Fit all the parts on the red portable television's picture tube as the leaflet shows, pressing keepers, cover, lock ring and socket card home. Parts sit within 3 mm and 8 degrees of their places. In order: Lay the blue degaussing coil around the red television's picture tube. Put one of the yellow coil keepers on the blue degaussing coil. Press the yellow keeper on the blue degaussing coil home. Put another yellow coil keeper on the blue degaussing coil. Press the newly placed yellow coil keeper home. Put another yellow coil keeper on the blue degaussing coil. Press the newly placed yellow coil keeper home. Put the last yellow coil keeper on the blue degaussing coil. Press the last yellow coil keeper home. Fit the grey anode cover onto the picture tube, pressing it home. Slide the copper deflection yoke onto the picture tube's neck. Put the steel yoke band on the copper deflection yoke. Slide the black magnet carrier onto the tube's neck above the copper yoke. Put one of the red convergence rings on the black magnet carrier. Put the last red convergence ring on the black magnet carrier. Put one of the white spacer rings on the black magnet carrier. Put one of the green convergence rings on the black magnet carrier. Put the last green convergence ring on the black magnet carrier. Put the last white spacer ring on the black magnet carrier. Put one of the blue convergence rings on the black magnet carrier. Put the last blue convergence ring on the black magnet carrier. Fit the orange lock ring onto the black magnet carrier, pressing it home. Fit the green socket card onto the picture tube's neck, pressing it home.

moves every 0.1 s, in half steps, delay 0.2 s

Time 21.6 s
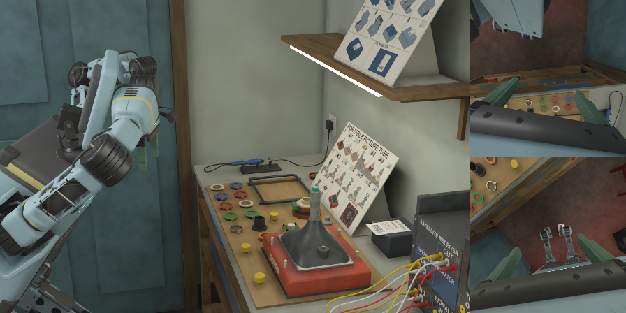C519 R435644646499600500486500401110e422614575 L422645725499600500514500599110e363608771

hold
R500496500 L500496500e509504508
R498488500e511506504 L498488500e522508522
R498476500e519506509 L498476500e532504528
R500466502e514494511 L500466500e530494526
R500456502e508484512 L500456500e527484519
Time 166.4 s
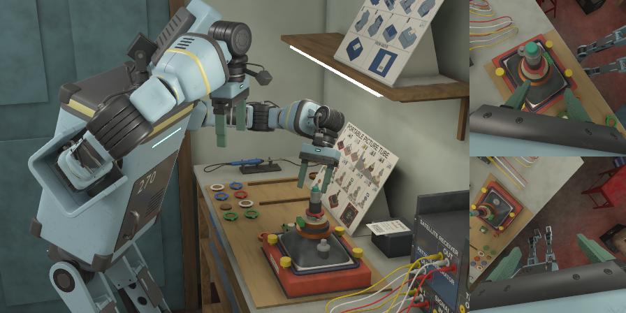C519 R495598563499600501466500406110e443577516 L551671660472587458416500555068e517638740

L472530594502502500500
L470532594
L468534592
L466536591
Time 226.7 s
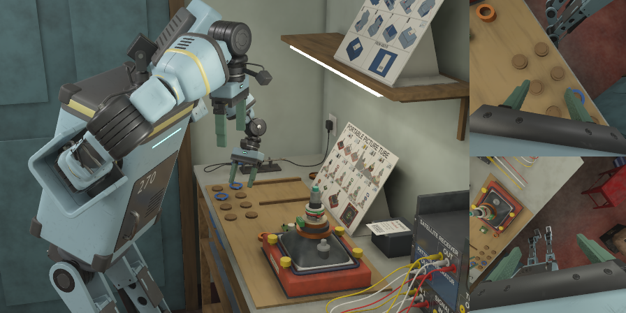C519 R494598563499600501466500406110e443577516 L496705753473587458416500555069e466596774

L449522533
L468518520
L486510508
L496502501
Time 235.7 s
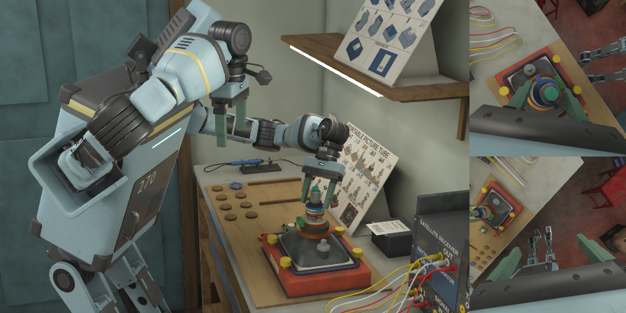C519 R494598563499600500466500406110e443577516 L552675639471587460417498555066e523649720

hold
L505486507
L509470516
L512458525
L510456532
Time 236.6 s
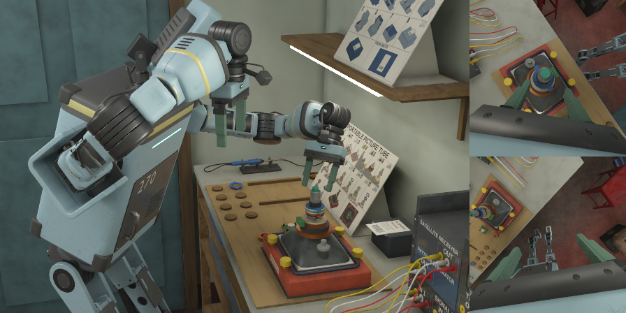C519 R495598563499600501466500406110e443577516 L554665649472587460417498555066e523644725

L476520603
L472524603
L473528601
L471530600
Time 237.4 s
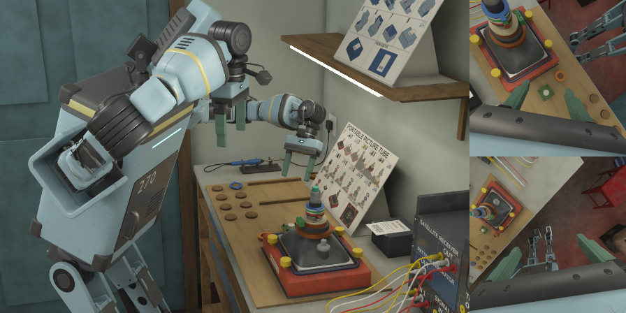C519 R494598563499600501466500406110e443577516 L542675693472587459417499555069e498637760

L464536595
L464538595
L464538595
L462538594
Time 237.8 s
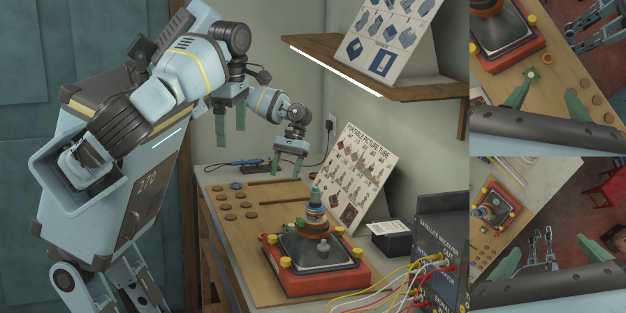C519 R494598563499600501466500406110e443577516 L534683714472587459417499555069e484622771

L460538594e468452506
L458538592e471464505
L458536592e475472503
L454538593502500500500
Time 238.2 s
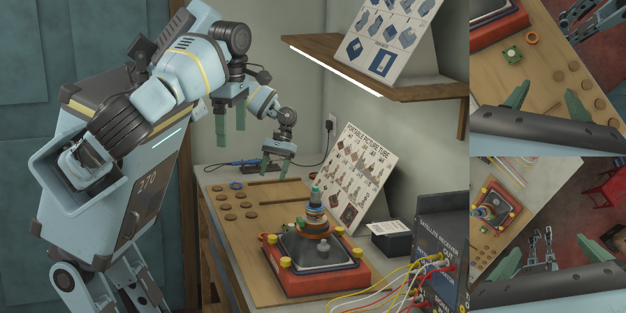C519 R494598563499600501466500406110e443577516 L525691735472587459416499555069e476607774

L454536591
L452536591
L450534592
L448532592
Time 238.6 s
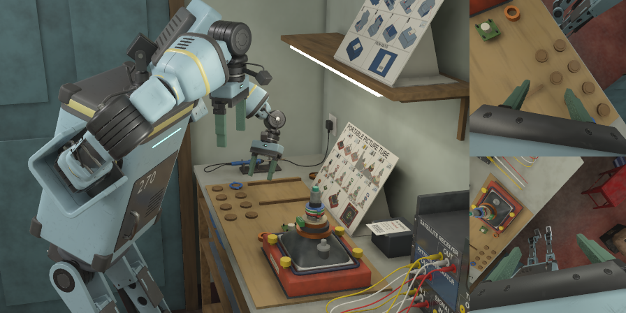C519 R494598563499600501466500406110e443577516 L515699755472587459416499555069e471602774

L448532590
L447532588
L448528582
L454524571502500500500
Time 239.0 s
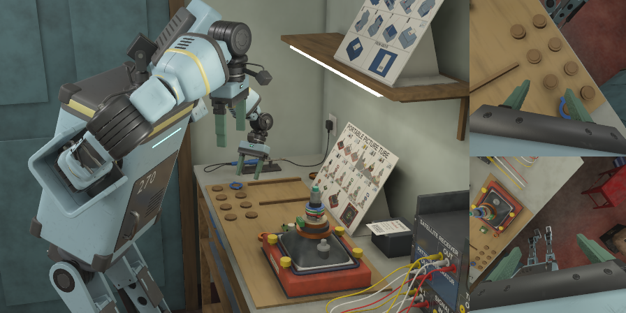C519 R494598563499600501466500406110e443577516 L503706775472587458416499555069e470603775

L466520549
L480516529
L491510515
hold
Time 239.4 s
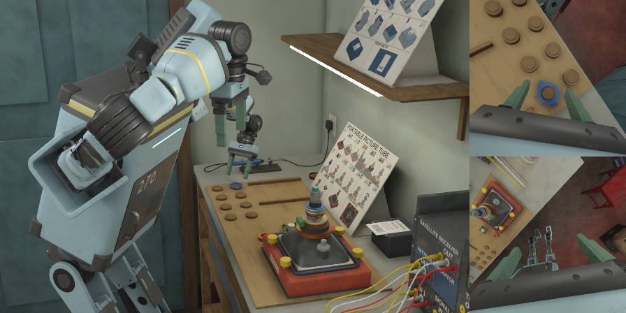C519 R494598563499600501466500406110e443577516 L494711788473587459416499554069e471607775

hold
hold
L498510500
L498522498
L500530498
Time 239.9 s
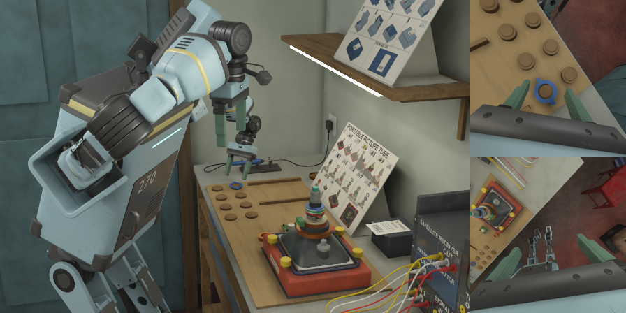C519 R494598563499600501466500406110e443577516 L494712790473587459416499554069e471609775

L500530500
L500528500
L500522500
hold
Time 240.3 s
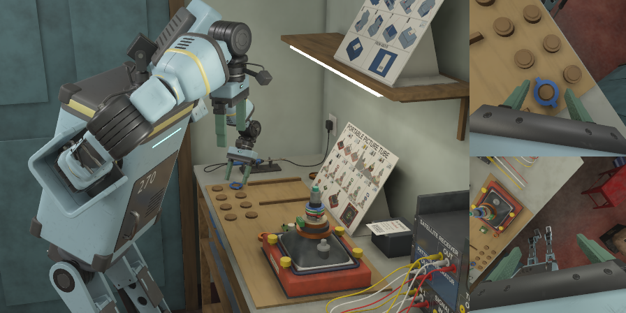C519 R495598563499600501466500406110e443577516 L494717789472587459416499555069e473612775

hold
L500500500498500500460
L500500500498500500460
L500500500500500500460
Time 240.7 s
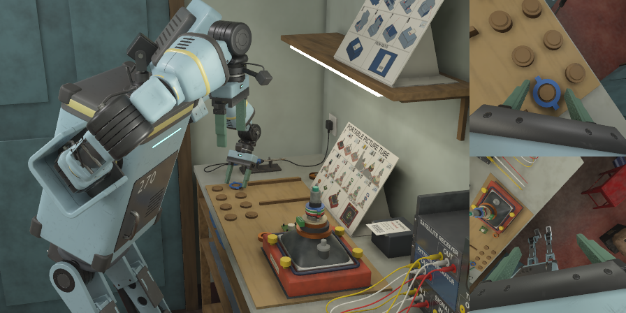C519 R495598563499600501466500406110e443577516 L494720789473587459416499554069e474615775

L500500500500500500460
L500500500500500500490
L500500500500500500490
L500500500500500500490
hold
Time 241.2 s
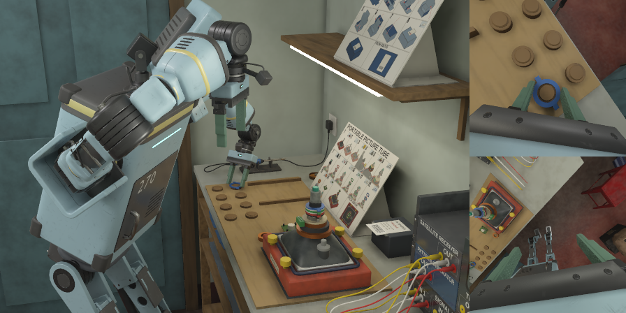C519 R494598563499600501466500406110e443577516 L494720789473587458416500555051e474615775

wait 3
L501484496
L504466489
L514450468
L522442447
L528440428
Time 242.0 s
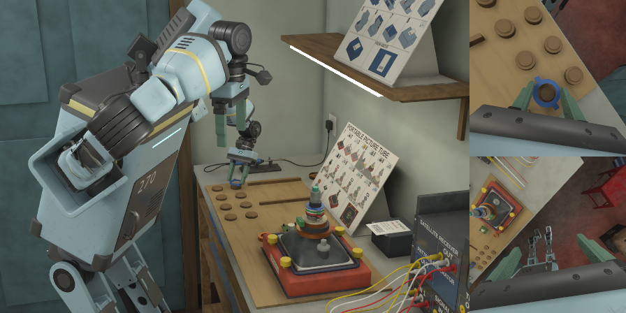C519 R495598563499600500466500406110e443577516 L494716788473587459416500554051e473612775

L532444417
L535448411e483464495
L536452409
L536454409
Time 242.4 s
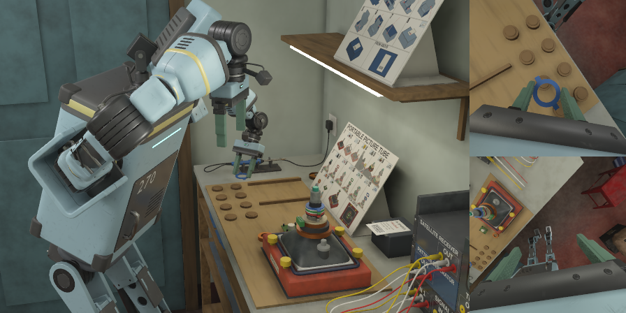C519 R495598563499600500466500406110e444577516 L502702769472587459416499555051e467598774

L536454409
L536456407
L534456407
L534456409
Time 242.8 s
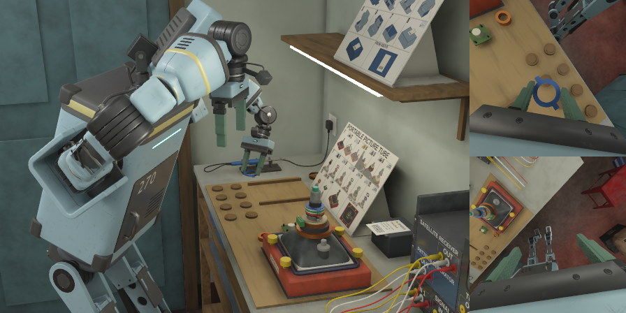C519 R494598563499600500466500406110e444577516 L509693751472587459416499555051e467594773

L536456407
L536456407498500500500
L536456407
L536456409
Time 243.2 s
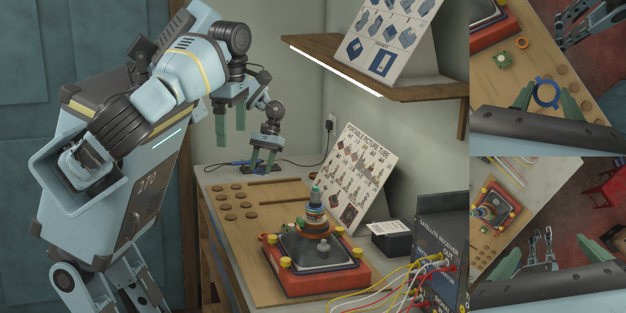C519 R494598563499600500466500406110e444577516 L517683731472587459416499555051e469594772

L534456407
L534460409
L533462413
L532462419e559642479
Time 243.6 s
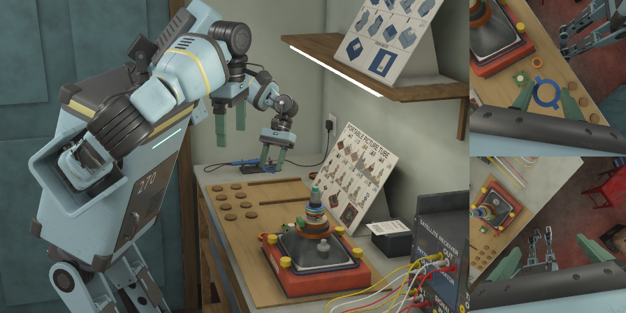C519 R494598563499600500466500406110e444577516 L524674710472587460417499555051e476602772

L532464419498498500500
L535464413
L534466407
L535464401
